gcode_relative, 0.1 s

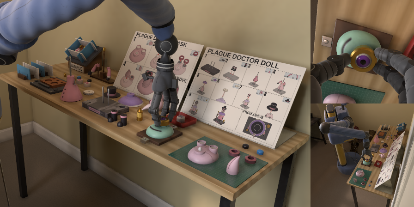R 184 -760 67, 0 0 -100, 90 -43 0, 40, tips 0 -31 176, 15 30 178, -15 31 178. Base. Camera -953 -822 559, 93 7 -36, 10 -99 5

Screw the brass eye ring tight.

G91 G1 X0.2 Y0.8 Z-0.2 A0.0 B0.0 C-5.5 S24.0
